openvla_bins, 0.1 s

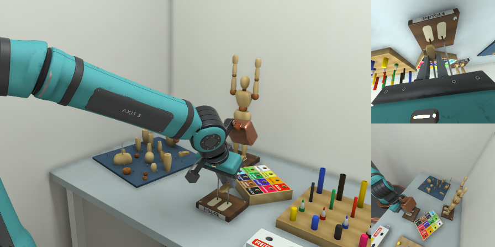R 116 155 998, 32 64 70, -79 -22 57, 17. Camera 577, 2 -94 -34

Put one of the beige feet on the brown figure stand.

128 137 131 128 128 128 0
